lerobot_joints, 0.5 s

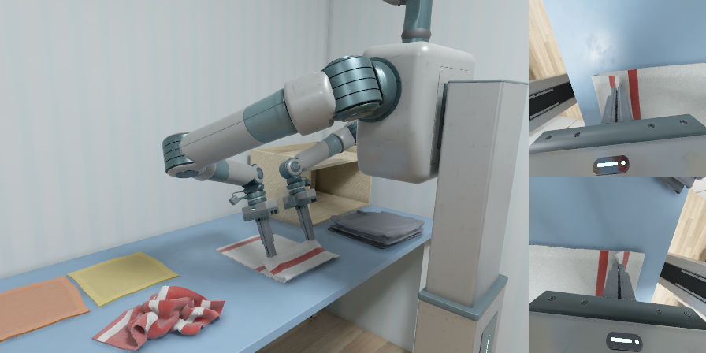R joints 69 28 -105 100 90 -76 -19, 432 -117 61, -39 0 -92, -92 -1 39, 3. L joints 67 25 -102 98 89 -79 -17, 430 88 62, -40 1 -92, 92 -1 -40, 2. Torso joints 861. Base. Camera -346 895 563, 69 -69 -22, -70 -71 1
{"right_j1.pos": 69.3, "right_j2.pos": 28.3, "right_j3.pos": -104.8, "right_j4.pos": 99.5, "right_j5.pos": 89.5, "right_j6.pos": -76.3, "right_j7.pos": -19.2, "right_grip.pos": 2, "left_j1.pos": 67.3, "left_j2.pos": 25.1, "left_j3.pos": -101.9, "left_j4.pos": 98.1, "left_j5.pos": 88.5, "left_j6.pos": -78.7, "left_j7.pos": -17.2, "left_grip.pos": 1, "t1.pos": 860.5, "forward.pos": 0.0, "left.pos": 0.0, "turn_left.pos": 0.0}

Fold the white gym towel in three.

{"right_j1.pos": 65.7, "right_j2.pos": 19.8, "right_j3.pos": -102.3, "right_j4.pos": 71.6, "right_j5.pos": 101.9, "right_j6.pos": -85.0, "right_j7.pos": -40.1, "right_grip.pos": 2, "left_j1.pos": 64.6, "left_j2.pos": 16.6, "left_j3.pos": -100.1, "left_j4.pos": 70.0, "left_j5.pos": 100.7, "left_j6.pos": -86.6, "left_j7.pos": -38.1, "left_grip.pos": 1, "t1.pos": 860.7, "forward.pos": 0.2, "left.pos": 0.0, "turn_left.pos": 0.0}
